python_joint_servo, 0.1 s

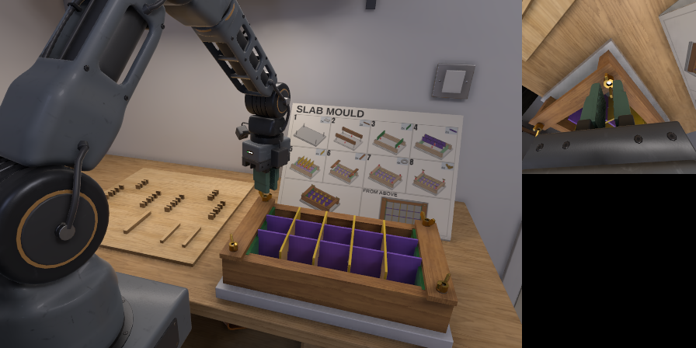R joints 16 31 102 0 46 -78, 508 -123 137, 0 0 -100, 88 -47 0, 14. Torso joints 578. Base. Camera -173 -314 463, 88 26 -39, 29 -96 1
arm.servo_j([0.271, 0.550, 1.779, 0.007, 0.811, -1.358])
arm.gripper.move(0.014)
torso.move(0.578)
base.move(0.000, 0.000, 0.000)

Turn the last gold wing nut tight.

arm.servo_j([0.308, 0.461, 1.768, 0.006, 0.911, -1.393])
arm.gripper.move(0.054)
